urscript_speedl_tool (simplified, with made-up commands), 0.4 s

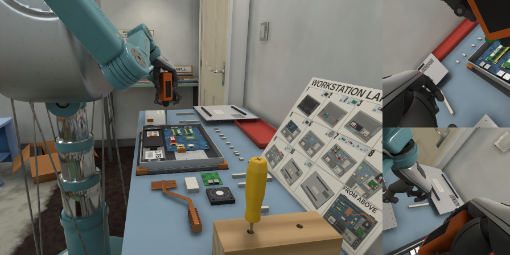R -101 162 1014, 1 100 2, 77 -2 63, 36, tips 15 20 124, 21 71 125, 4 71 125. L -106 259 1152, 0 100 0, -100 0 -8, 28, tips 16 -17 107, 16 -77 107, 6 -44 74. Base. Camera 348, 0 30 95, 100 0 0

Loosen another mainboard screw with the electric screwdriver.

right: speedl(in_tool([0.002, 0.000, 0.030, -0.02, -0.01, 0.02]), a=5)
right: rq_move(199)
right: set_thumb([0.000, 0.000, 0.000])
right: set_index([0.000, 0.000, 0.000])
right: set_middle([0.000, 0.000, 0.000])
left: speedl(in_tool([0.000, 0.000, 0.000, 0.00, 0.00, 0.00]), a=5)
left: rq_move(180)
left: set_thumb([0.000, 0.000, 0.000])
left: set_index([0.000, 0.000, 0.000])
left: set_middle([0.000, 0.000, 0.000])
set_base([0.000, 0.000, 0.000])
